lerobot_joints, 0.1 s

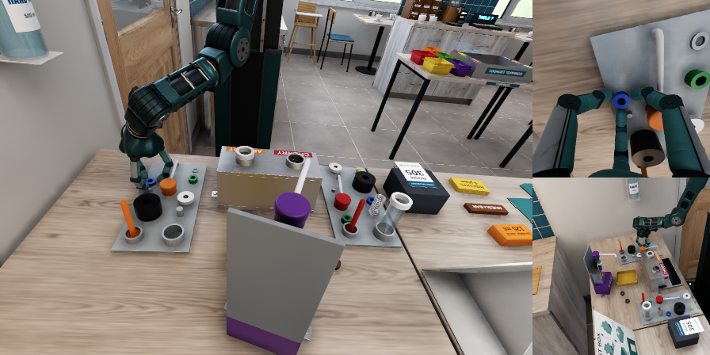R joints 39 13 68 -40 -87 -79, 312 -276 24, 0 0 -100, 71 70 0, 34, tips 0 -25 153, 22 13 153, -22 13 152. Torso joints 802. Base. Camera 898 -80 505, -77 15 -62, 12 99 10
{"j1.pos": 38.6, "j2.pos": 12.8, "j3.pos": 67.8, "j4.pos": -39.9, "j5.pos": -87.3, "j6.pos": -78.7, "grip.pos": 23, "thumb_x.pos": 0.0, "thumb_y.pos": -25.1, "thumb_z.pos": 152.7, "index_x.pos": 21.7, "index_y.pos": 12.5, "index_z.pos": 152.5, "middle_x.pos": -21.8, "middle_y.pos": 12.6, "middle_z.pos": 152.5, "t1.pos": 802.2, "forward.pos": 0.0, "left.pos": 0.0, "turn_left.pos": 0.0}

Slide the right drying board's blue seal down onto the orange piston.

{"j1.pos": 38.6, "j2.pos": 12.7, "j3.pos": 67.8, "j4.pos": -39.9, "j5.pos": -87.3, "j6.pos": -78.7, "grip.pos": 18, "thumb_x.pos": 0.0, "thumb_y.pos": -19.1, "thumb_z.pos": 152.6, "index_x.pos": 17.7, "index_y.pos": 9.5, "index_z.pos": 152.5, "middle_x.pos": -17.8, "middle_y.pos": 10.6, "middle_z.pos": 152.5, "t1.pos": 802.1, "forward.pos": 0.0, "left.pos": 0.0, "turn_left.pos": 0.0}
